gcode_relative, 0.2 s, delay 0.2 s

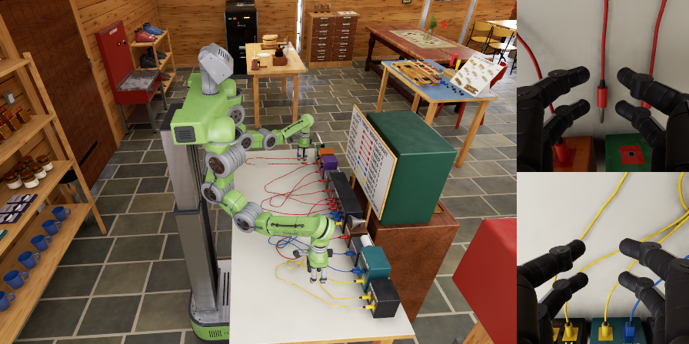R 400 -412 898, 0 0 -100, 0 100 0, 31, tips 18 -23 147, 18 23 146, -18 23 147, -18 -24 147. L 495 497 852, -7 0 -100, 10 100 -1, 25, tips 19 20 146, 18 -20 147, -18 -21 147, -18 21 146. Base. Camera 170 -1158 1918, 2 82 -57, 100 -5 -3

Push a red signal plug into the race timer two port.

T1 G91 G1 X0.0 Y0.0 Z0.0 A0.0 B0.0 C0.0 S30.4
T2 G91 G1 X-0.1 Y-0.3 Z0.2 A0.0 B0.0 C0.0 S25.1
